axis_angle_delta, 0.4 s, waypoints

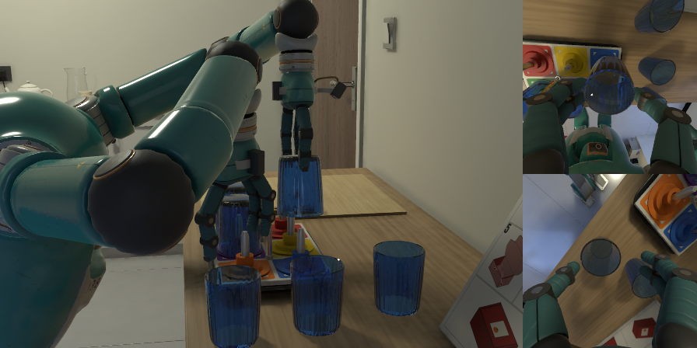R 362 -224 151, 0 12 -99, 70 71 8, 87, tips 0 -53 146, 12 51 147, -12 51 147. L 487 -38 216, 0 -15 -99, 2 -99 15, 62, tips 0 40 145, 12 -40 146, -12 -39 146. Base. Camera 296 -1071 436, 12 97 -22, 99 -12 -1

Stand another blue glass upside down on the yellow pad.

right position: -0.7 -1.1 -1.1; rotation: -1.00 0.05 -0.01 6.4; gripper: 8.8; thumb: 0.0 0.0 0.0; index: 0.0 0.0 0.0; middle: 0.0 0.0 0.0
left position: 0.2 -0.8 -3.4; rotation: 1.00 -0.07 0.03 7.9; gripper: 4.7; thumb: 0.0 -2.6 -0.6; index: 0.0 2.2 -0.4; middle: 0.0 2.1 -0.4
base: 0.0 0.0 0.0
